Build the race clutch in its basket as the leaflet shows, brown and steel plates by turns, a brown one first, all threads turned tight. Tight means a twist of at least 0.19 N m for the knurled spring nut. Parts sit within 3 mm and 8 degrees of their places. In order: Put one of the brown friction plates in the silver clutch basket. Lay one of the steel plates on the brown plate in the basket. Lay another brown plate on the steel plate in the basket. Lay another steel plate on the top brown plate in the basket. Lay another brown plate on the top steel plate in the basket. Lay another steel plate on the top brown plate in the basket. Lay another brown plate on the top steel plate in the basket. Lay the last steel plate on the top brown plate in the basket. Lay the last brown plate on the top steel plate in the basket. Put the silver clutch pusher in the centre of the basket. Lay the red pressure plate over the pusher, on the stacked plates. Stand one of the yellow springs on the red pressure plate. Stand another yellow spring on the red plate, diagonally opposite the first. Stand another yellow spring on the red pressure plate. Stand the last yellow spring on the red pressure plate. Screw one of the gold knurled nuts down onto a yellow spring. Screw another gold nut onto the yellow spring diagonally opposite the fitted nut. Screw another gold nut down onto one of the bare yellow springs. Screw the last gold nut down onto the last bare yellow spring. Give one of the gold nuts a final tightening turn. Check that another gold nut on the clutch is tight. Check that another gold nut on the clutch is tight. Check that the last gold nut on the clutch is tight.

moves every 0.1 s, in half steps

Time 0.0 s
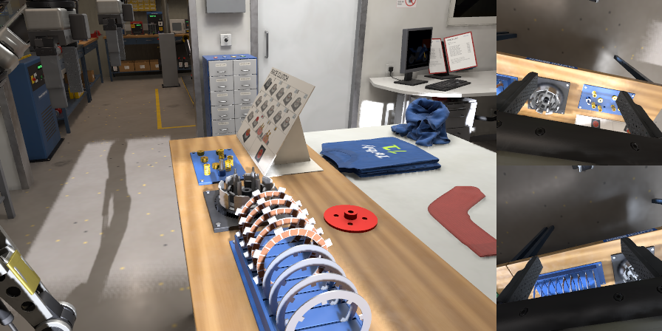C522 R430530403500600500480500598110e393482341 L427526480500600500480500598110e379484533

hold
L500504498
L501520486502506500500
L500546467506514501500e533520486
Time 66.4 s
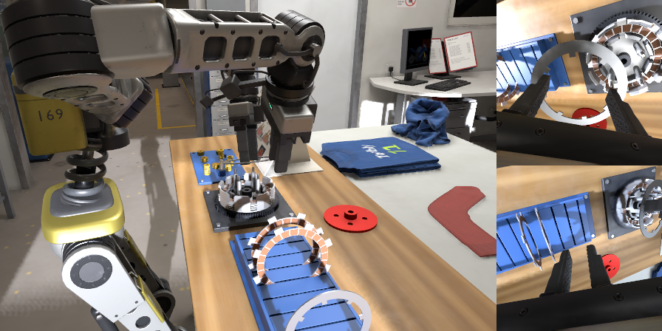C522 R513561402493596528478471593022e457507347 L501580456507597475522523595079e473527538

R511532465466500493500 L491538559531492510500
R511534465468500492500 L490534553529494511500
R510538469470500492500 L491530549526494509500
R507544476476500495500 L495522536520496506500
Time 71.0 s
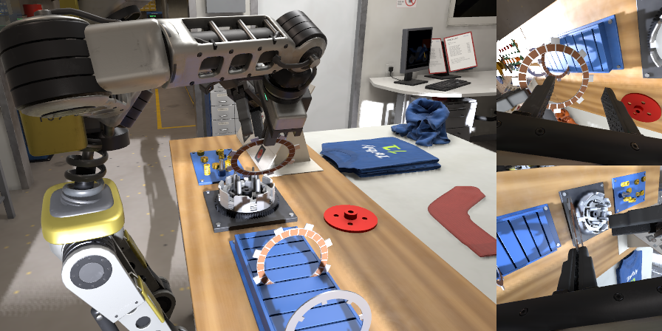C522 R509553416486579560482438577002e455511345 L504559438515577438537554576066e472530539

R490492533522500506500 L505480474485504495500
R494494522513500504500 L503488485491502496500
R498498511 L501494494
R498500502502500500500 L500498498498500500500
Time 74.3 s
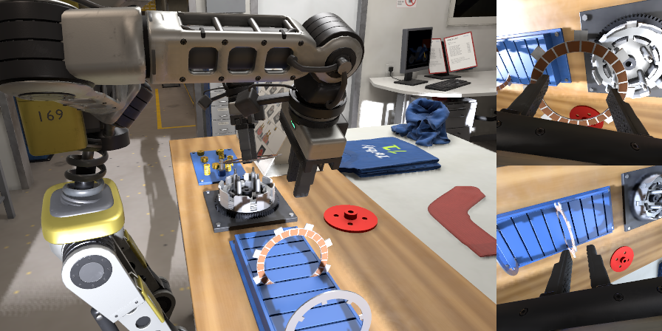C522 R519561378492594533479467592022e453507346 L502579455511596473512526596081e473526538

R527536401466500493500 L491536557529484514500
R527538403466500493500 L492534553529486513500
R527540409468498492500 L491532549527488511500
R520546429474498493500 L493524536520490508500
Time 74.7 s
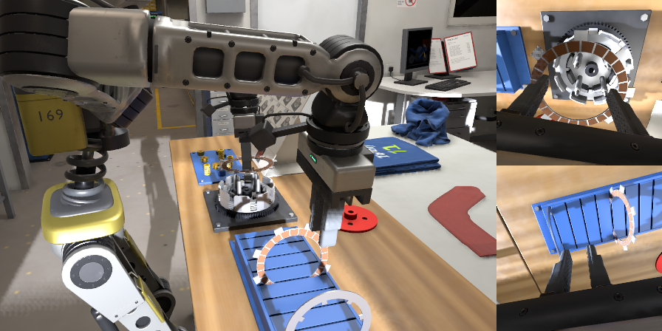C522 R525569357497600509478491597022e455506347 L500587466503600494500506600081e473525537

R514550450483500495500 L496514523511494506500
R507544474491500498500 L498506511505498503500
R502532491496500499500
R500518500 L500500500
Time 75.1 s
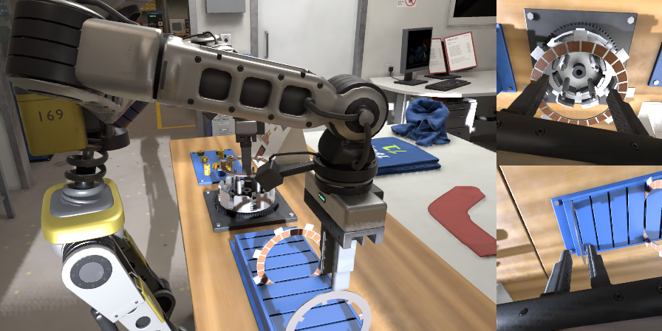C522 R527578350499600500477500597022e457507346 L499589469500600500497500600081e473525536

hold
hold
hold
R500506500 L500508500
R500512500 L500520500
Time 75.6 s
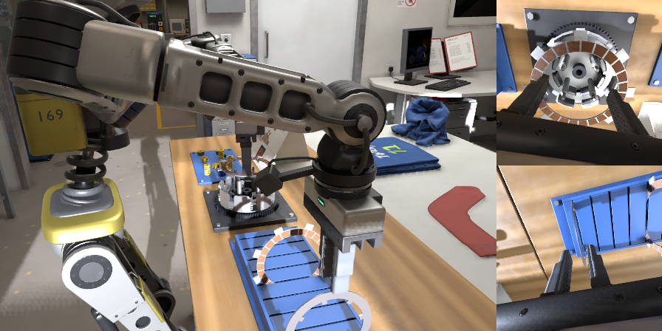C522 R527580350499600500477500597022e457508346 L499589469500600500497500600081e473526536

R500522502 L500536498
R500528502 L500546498
R500524500500500498500 L498544500500502502500
R498516500 L500536502
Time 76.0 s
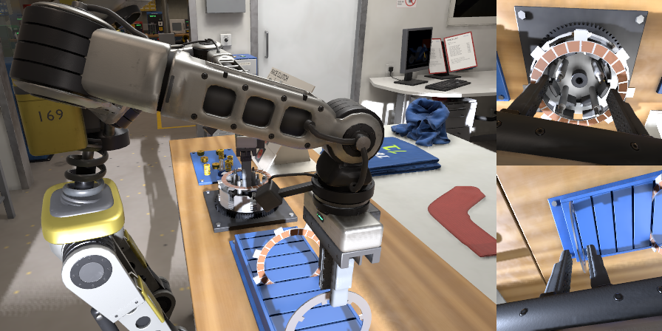C522 R527585350500600500477500597022e458509346 L499598469499600500498500600081e473530535

R500508500 L500526500500500500500
L500514500
R500500500 L500506500
hold
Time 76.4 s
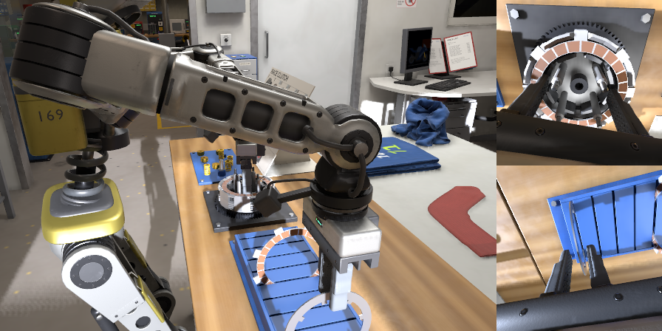C522 R527586350500600500477500597022e458509346 L499602469499600500498500600081e474532535

hold
R500500500500500500478 L500500500500500500492
hold
hold
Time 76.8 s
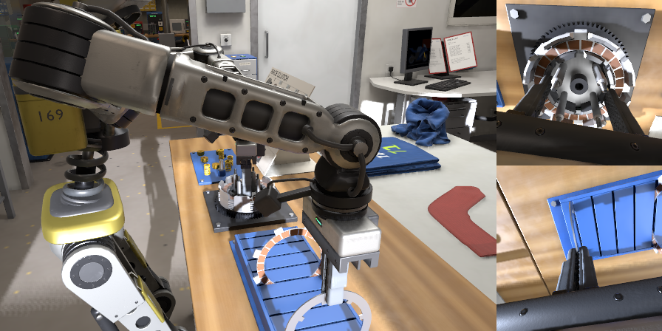C522 R527586350500600500477500597001e458509346 L499602469500600500498500600073e474532535

hold
L500498500
L500492500
L500484500
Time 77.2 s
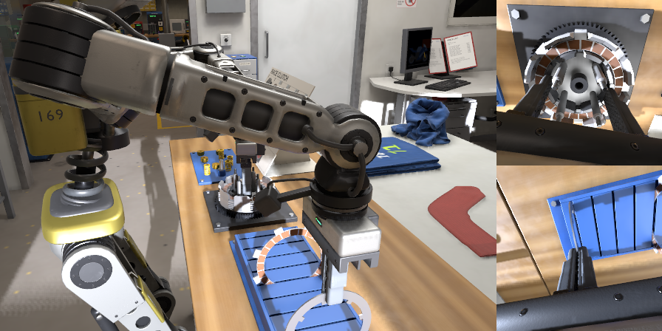C522 R527586350500600500477500597001e458509346 L499601469499600500498500600073e474532535

R500494500 L500472500
R500486500 L500460500
R500474500 L500450498
R500464500 L501444494498502498500
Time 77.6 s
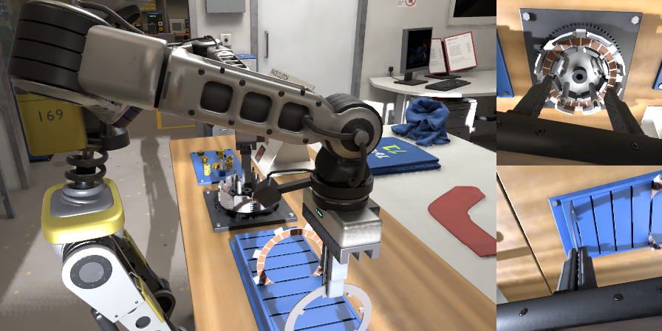C522 R527582350500600500477500597001e457508346 L499592469500600500498500600073e473528536

R500448500 L502446489493504497500
R500432500 L503452483489506496500
R500418500 L504460477487506495500
R498408502502500500500 L504468471482508491500
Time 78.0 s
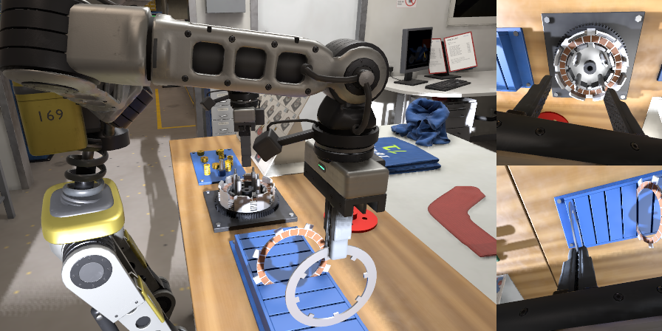C522 R527566350500600500477500597001e455505347 L500582465503600491502509600073e473524537

R495408513504500501500 L505472466480510492500
R491412526509500502500 L505472466480510492493
R486428544515500503500 L505472466480510490500
R481444559519500504500 L505472466480510490500
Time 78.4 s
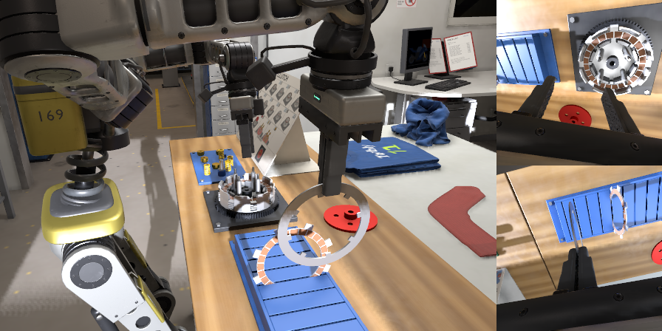C522 R524549358499600508478492597001e454503348 L501575457509596475511524597066e472524539

R478466572524500505500 L505472466480510492500
R477484580526500507500e496500499 L505474466480510492500
R479500586528500507500 L505474466480510492500
R477506588528500507500 L505472466480510490500
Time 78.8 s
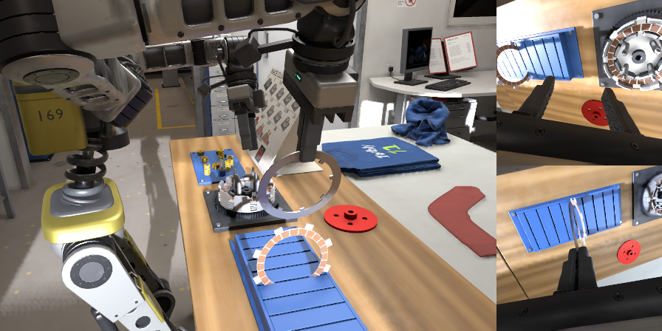C522 R519546375494596527478472593001e452503347 L502569450513591460520537591066e472526540

R477510588528500507500 L507472466480510490500
R479510588528500507500 L507472466480510492500
R477510590528500507500 L505474466480510492500
R477510590528500507500 L505474464480510490500
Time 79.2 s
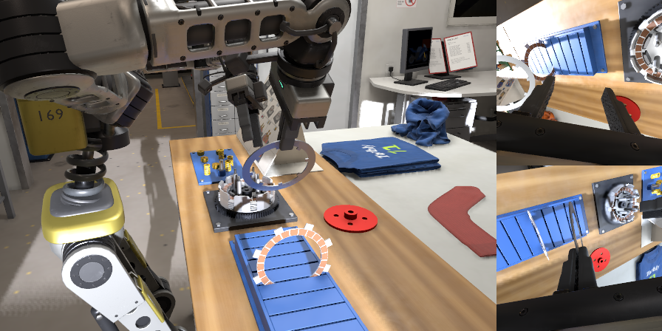C522 R514548395490588546480452586001e452507346 L504563442515583446530548582066e472528540

R477512588530500506500 L503472467480510490500
R479512588530500506500 L506474468482510491500
R478510584526500507500 L505478473484508493500
R481510577524500505500 L504482477487506495500
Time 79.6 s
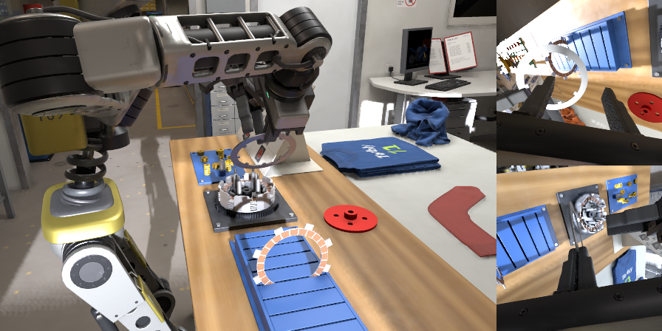C522 R509551414485576563483435574001e454511345 L505558436516574435539556573066e473531539

R485508558519500504500 L503486483489504496500
R491506536513500504500 L502492489493502497500
R495502517
R499500504
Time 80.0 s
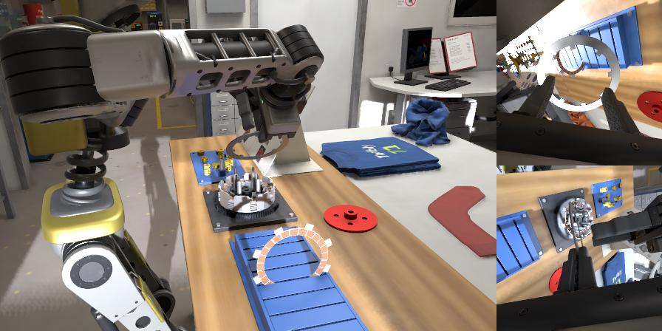C522 R508552421484571569484429569001e455513345 L505556434516571431541558570066e473533538

hold
hold
L501504496
L500510490
L501518484
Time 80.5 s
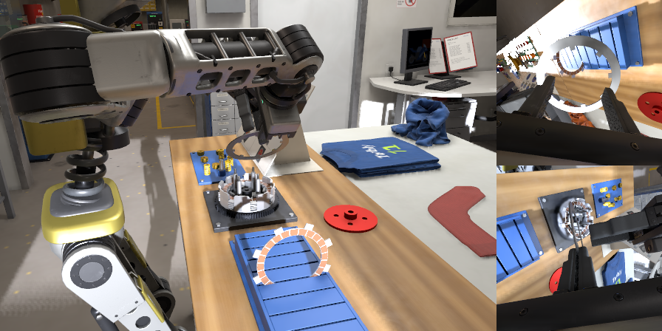C522 R508552421484571569484429569001e455512345 L505558433516571432541558570066e473533537

L502520479
L502518481
L502514487
hold
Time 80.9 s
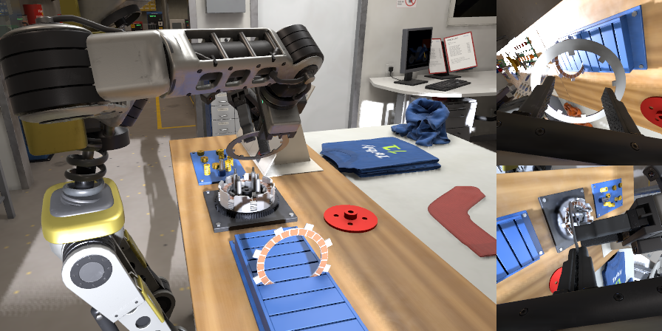C522 R508552421484571569484429569001e455512345 L505561429516571432541558570066e474535534

L500502498500502500515
hold
hold
hold
